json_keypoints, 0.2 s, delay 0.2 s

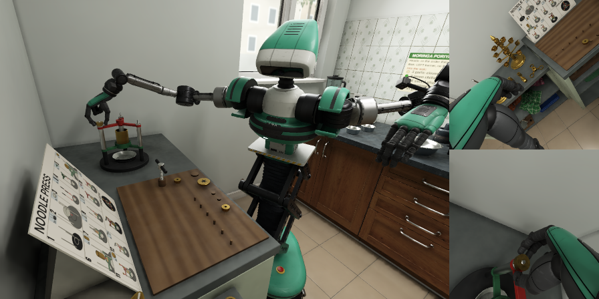R 517 -652 230, -1 0 -100, 78 -63 -1, 29, tips 14 25 124, 24 70 125, 5 68 125, -10 41 58, -22 40 53. L 322 411 321, 1 0 -100, -87 50 -1, 96, tips 15 12 123, 21 -106 124, 4 -106 125, -13 -107 122, -28 -104 102. Base. Camera 1003 339 539, -77 -51 -39, -57 82 5
{"right": {"points": [518.2, -652.3, 349.9, 497.8, -637.2, 230.1, 535.8, -667.8, 229.7], "thumb": [13.9, 25.2, 124.0], "index": [24.0, 69.7, 125.0], "middle": [5.3, 68.4, 125.3], "ring": [-9.9, 40.6, 58.0], "little": [-21.9, 39.9, 52.8]}, "left": {"points": [320.8, 411.3, 441.4, 271.4, 440.1, 321.0, 371.9, 382.3, 321.8], "thumb": [15.1, 12.0, 123.1], "index": [21.1, -105.7, 124.2], "middle": [4.0, -106.2, 125.3], "ring": [-12.5, -106.9, 121.5], "little": [-28.1, -104.4, 102.2]}, "base": [0.0, 0.0, 0.000]}

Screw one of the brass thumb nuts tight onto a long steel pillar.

{"right": {"points": [517.1, -655.9, 351.1, 495.5, -658.4, 231.1, 538.9, -652.9, 231.1], "thumb": [15.0, 29.1, 124.0], "index": [24.0, 65.6, 125.0], "middle": [6.4, 69.1, 125.3], "ring": [-9.9, 40.6, 66.4], "little": [-20.7, 38.8, 59.2]}, "left": {"points": [321.0, 411.6, 441.3, 271.6, 440.3, 320.9, 372.2, 382.6, 321.7]}, "base": [0.0, 0.1, 0.000]}
